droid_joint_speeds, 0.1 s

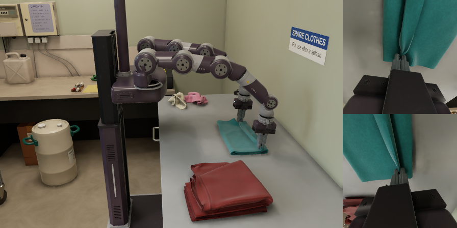R joints 8 90 -5 46 -1 53 -98, 581 -267 834, -9 0 -100, 100 2 -9, 5. L joints -16 93 -10 49 2 53 -74, 568 42 834, -9 0 -100, -100 -2 9, 6. Torso joints 813. Base. Camera 98 -1519 1534, 5 92 -38, 100 -6 -2

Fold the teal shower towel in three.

[0.00, 0.00, 0.00, -0.01, 0.00, 0.01, 0.00, 0.97, 0.00, 0.03, -0.01, -0.05, 0.00, 0.04, 0.01, 0.96, -0.001, 0.000, 0.000, 0.00]
